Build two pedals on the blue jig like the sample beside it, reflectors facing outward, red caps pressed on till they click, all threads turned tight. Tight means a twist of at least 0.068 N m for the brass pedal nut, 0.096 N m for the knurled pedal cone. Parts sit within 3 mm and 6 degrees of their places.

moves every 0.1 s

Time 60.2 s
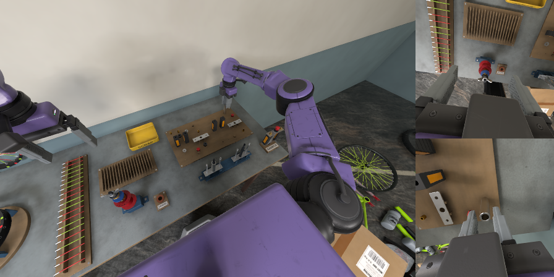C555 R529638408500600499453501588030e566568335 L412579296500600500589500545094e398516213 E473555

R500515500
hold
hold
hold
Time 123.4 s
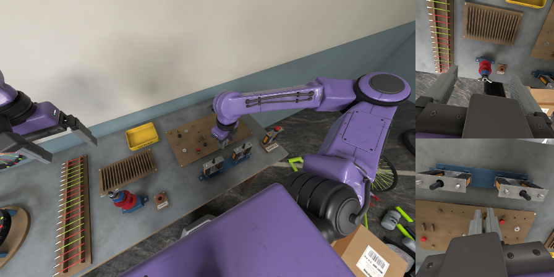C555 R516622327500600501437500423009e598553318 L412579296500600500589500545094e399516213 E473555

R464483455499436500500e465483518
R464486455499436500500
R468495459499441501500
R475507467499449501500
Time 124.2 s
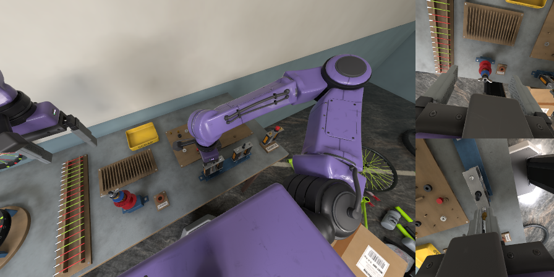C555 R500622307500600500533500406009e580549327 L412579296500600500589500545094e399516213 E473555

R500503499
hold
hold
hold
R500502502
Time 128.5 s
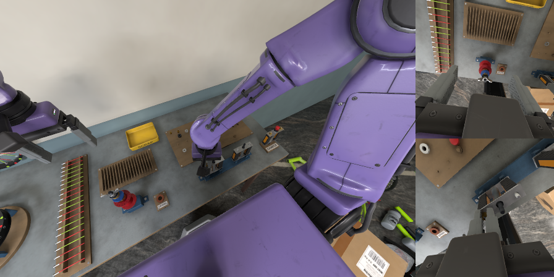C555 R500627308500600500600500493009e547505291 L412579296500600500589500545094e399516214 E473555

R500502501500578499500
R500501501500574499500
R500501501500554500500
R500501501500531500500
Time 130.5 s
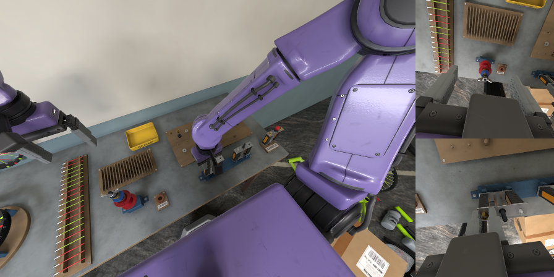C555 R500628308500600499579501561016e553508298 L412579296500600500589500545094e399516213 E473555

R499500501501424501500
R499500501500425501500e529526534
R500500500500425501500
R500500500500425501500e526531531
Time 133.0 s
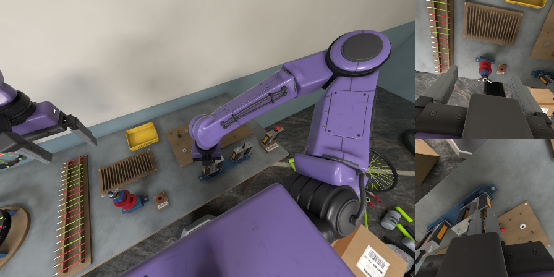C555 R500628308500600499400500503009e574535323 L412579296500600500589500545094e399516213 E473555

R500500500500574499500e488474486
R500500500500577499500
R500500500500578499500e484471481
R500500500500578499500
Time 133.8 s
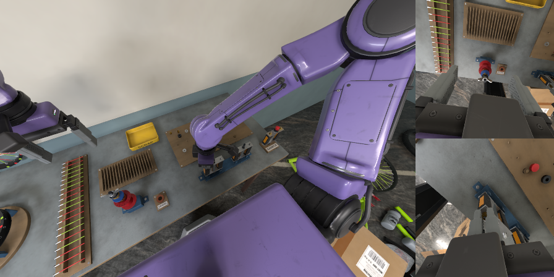C555 R500628308500600500514500599009e563517310 L412579296500600500589500545094e399516214 E473555

R500500500500579500500e473474467
R500500500500579500500
R500500500500578499500
R500500500500578499500
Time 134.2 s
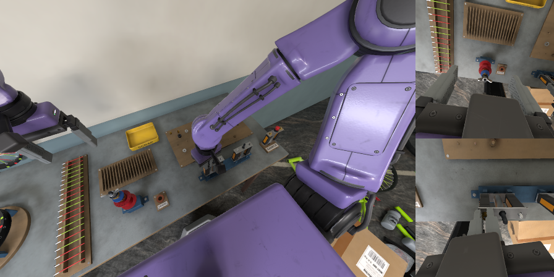C555 R500628308500600500578501562009e553508298 L412580296500600500589500545094e399516214 E473555

R500500501500578499500e472486466
R500500501500578500500
R500500501500578500500
R500500501500578500500
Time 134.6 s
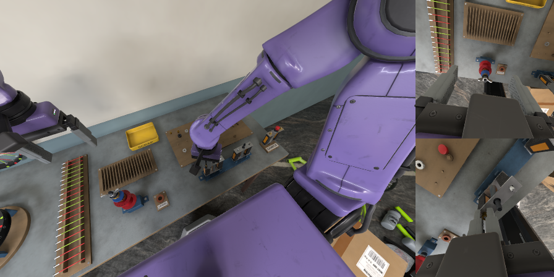C555 R500628308500600499596500470009e544504288 L412579296500600500589500545094e399516214 E473555

R501500501500574499500
R500500500501554500500
Re490499489
R500500500500513500500
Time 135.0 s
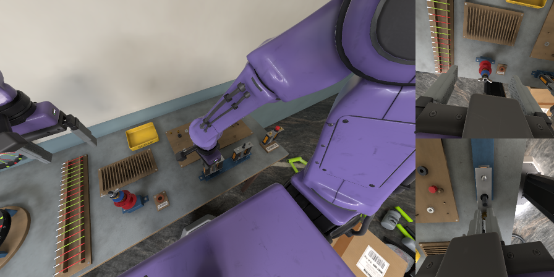C555 R500628308500600500557500418009e538503279 L412579296500600500589500545094e399516214 E473555

hold
hold
hold
R501500500500499500510
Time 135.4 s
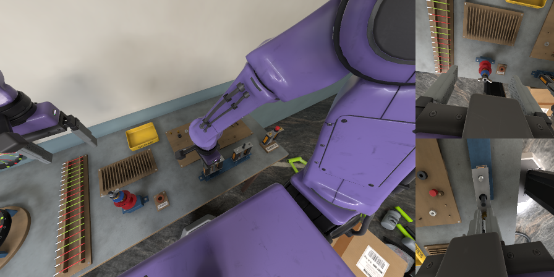C555 R500628308499600500554500416009e538503280 L412580296500600500589500545094e399516213 E473555

R501500500500499500507
hold
hold
R500500500500496500500
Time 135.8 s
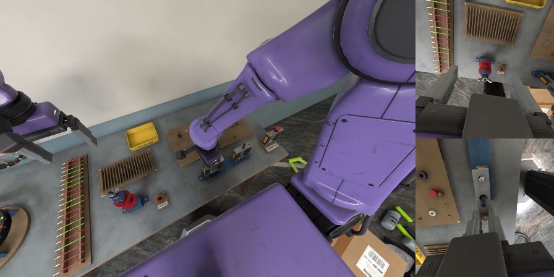C555 R500628308499600500555500416016e538503280 L412580296500600500589500545094e399516213 E473555

R500500500500476500500
R500500500500453500500
R500500500500434500500
R500500500500425500500e526506530
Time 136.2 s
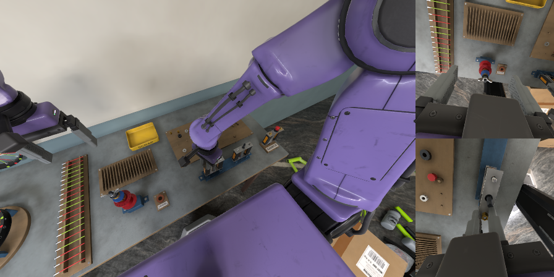C555 R501628308500600500577500436016e541504284 L412580296500600500589500545094e399516214 E473555

R500500500500422501500
R499499500500422501500
R500500500500422501500e531514536
R500500500500421501500
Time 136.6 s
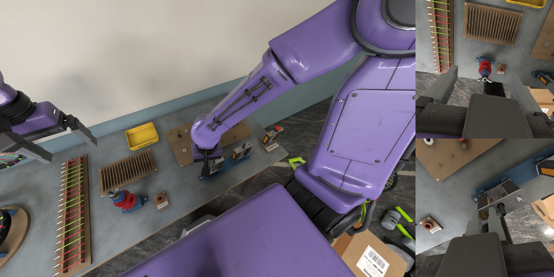C555 R500628308500600499599500516016e550507295 L412579296500600500589500545094e399516213 E473555

R500500500501421501500e531521538
R500500501501421501500
R500500501501422500500
R500500500500422500500e528530533
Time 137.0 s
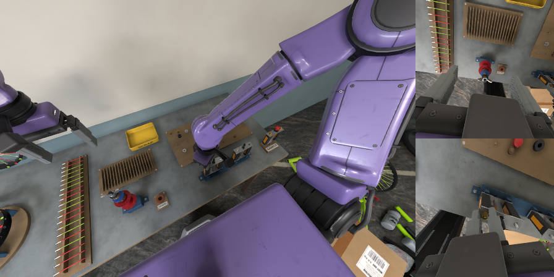C555 R500628308499600500541501591016e560514306 L412580296500600500589500545094e398516213 E473555

R499500500500422500500
R499500500500421501500
R500500501500421501500e523533526
R500500501500421501500
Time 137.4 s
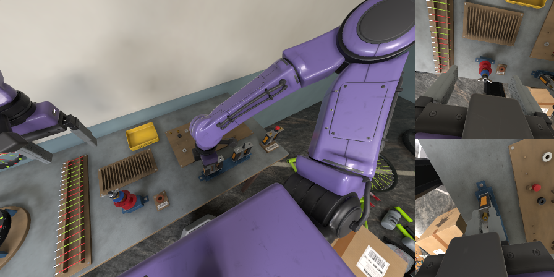C555 R500628308500600499467501594016e568524316 L412579296500600500589500545094e399516213 E473555

R500500500501421501500e518532521
R500500500501421501500
R500500500501421501500e514530516
R500500500500421500500
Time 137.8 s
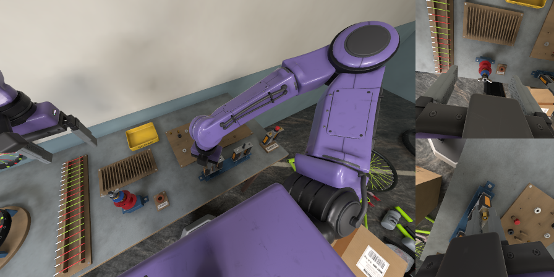C555 R500628308500600500407500536016e573534322 L412580296500600500589500545094e399516213 E473555

R500500500500421500500
R500500500500421500500e510526511
R500500500500421501500
R500500500500425501500
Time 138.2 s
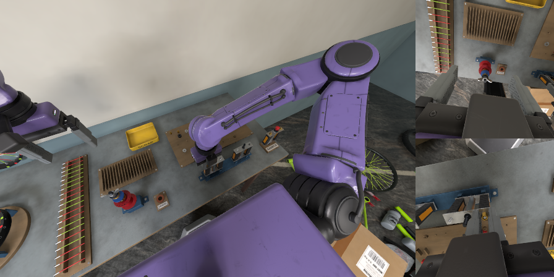C555 R500628308500600500418500442016e576542326 L412580296500600500589500545094e399516213 E473555

R500500500500445501500
hold
R500499500500487500500
hold
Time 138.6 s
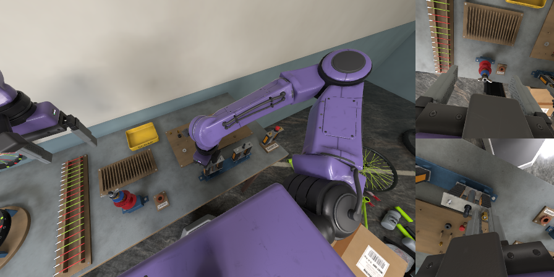C555 R500628308500600500454499411016e578546327 L412579296500600500589500545094e399516213 E473555

hold
hold
R500500500500500500484
hold
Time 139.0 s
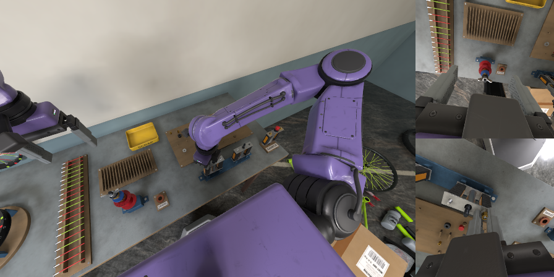C555 R500628308500600500455500411012e578546327 L412579296500600500589500545094e399516213 E473555

hold
hold
R500500500500504500500
R500500500500524500500e499496499
R500500500500547500500
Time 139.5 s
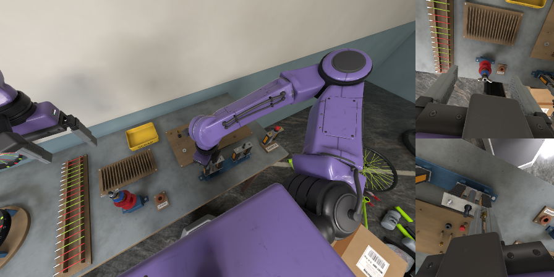C555 R500628308500600500449499414009e578545327 L412579296500600500589500545094e399516213 E473555

R500500500500565500500
R500500500500573499500e493479492
R500500500500577499500
R500500500500578499500
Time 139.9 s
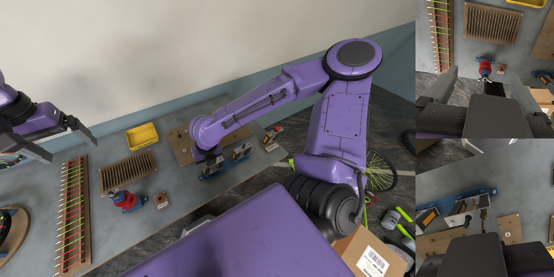C555 R500628308500600500404499471009e576539324 L412580296500600500589500545094e399516214 E473555

R500500500500578499500e489474488
R500500500500578499500
R500500500500578500500
R500500500500578500500e485471483
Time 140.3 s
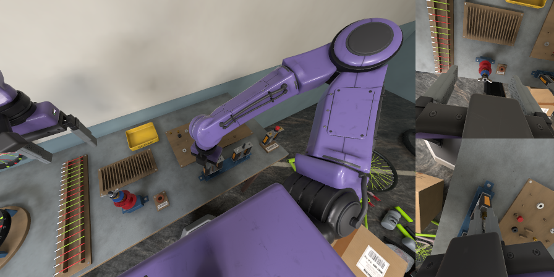C555 R500628308500600500410500544009e572530320 L412579296500600500589500545094e399516213 E473555

R500500500500578499500
R500500500500578499500e481471479
R500500500500578499500
R500501500500578500500
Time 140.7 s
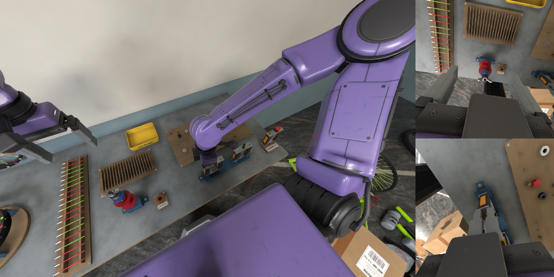C555 R500628308500600500486500599009e566521313 L412580296500600500589500545094e399516213 E473555

R500501500500578500500e475471470
R501500500500578500500
R501500500500578500500
R500500500499578500500e471478466
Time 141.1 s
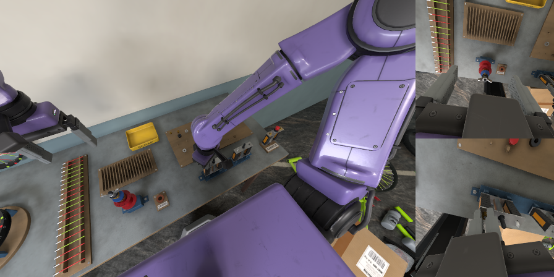C555 R500628308500600500566500575009e557511303 L412579296500600500589500545094e399516214 E473555

R500500500500578500500
R500501501500578499500
R500501501500578499500e471487467
R500501501500578500500
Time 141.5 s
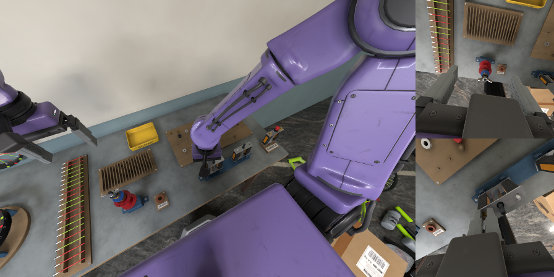C555 R500628308500600500600500499009e547505292 L412580296500600500589500545094e399516214 E473555

R500501501500578500500
R500500501500574500500
R500500501500554500500
R500500500500531500500
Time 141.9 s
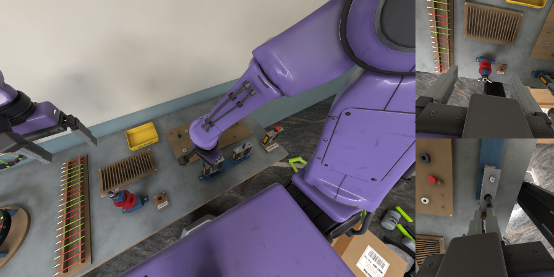C555 R500628308499600500569500428009e540503282 L412579296500600500589500545094e399516214 E473555

hold
hold
hold
hold
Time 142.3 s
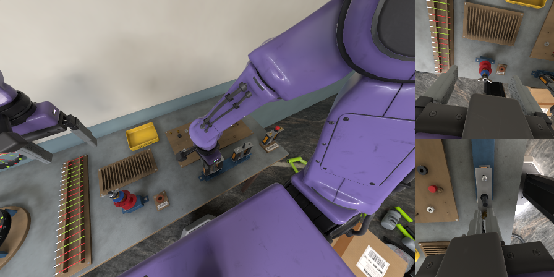C555 R500628308499600500560500420009e538503280 L412579296500600500589500545094e399516213 E473555

R500500500500500500510
R500500500500500500507
hold
hold
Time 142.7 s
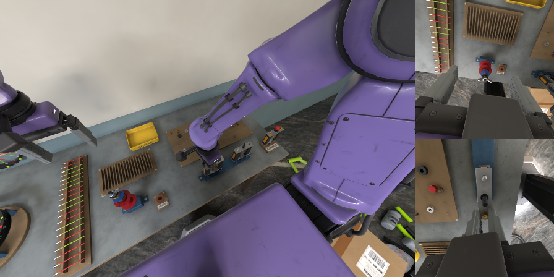C555 R500628308499600500560500420016e538503280 L412579296500600500589500545094e399516213 E473555

R500500500500496500500
R500500500500476500500e509501512
R500500500500454500500
R501500500500436500500
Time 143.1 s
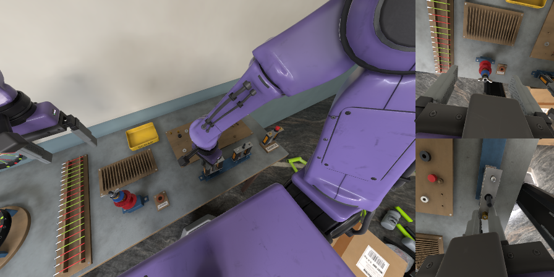C555 R500628308499600500581500441016e541504283 L412579296500600500589500545094e399516214 E473555

R501500500500428500500e526507532
R500500500500426500500
R500500500500425500500
R499500501500425501500e529516535
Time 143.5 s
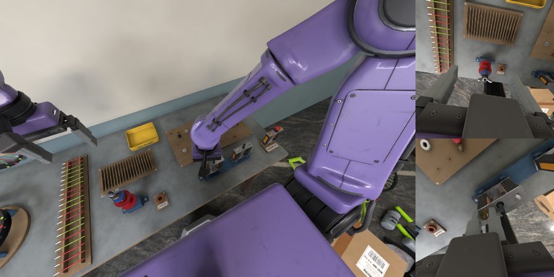C555 R500628308500600499600500508016e549506293 L412580296500600500589500545094e398516213 E473555

R500500500500424501500
R500500500500424501500e531522536
R500500500500424501500
R500500501501425501500e528527534
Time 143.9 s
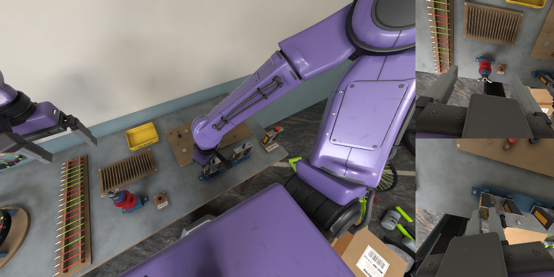C555 R500628308500600499551501586016e558512304 L412579296500600500589500545094e398516213 E473555

R500500501501425500500
R500500500501425500500e524531529
R500500500500425500500
R500500500500425501500
